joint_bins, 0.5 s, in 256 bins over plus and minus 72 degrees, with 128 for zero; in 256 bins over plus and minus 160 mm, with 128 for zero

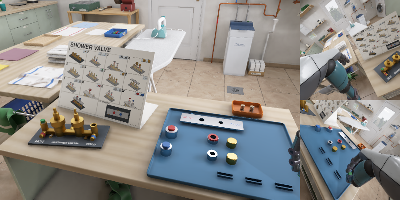R joints 127 91 -83 93 105 -64 -25, 659 -648 81, 0 0 -100, 91 41 0, 6, tips 21 45 153, 34 72 155, 10 71 155. L joints 132 67 -57 113 81 -98 42, 673 348 315, 0 0 -100, -100 0 0, 119, tips 21 14 152, 30 -130 154, 6 -130 154. Torso joints 273. Camera 165 -341 547, 84 19 -51, 22 -98 -1

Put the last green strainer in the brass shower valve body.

124 123 134 150 111 132 163 1 128 128 128 128 128 128 128 128 128 128 128 128 128 128 128 128 255 128 128 128 128 128 128 128 128 128 128
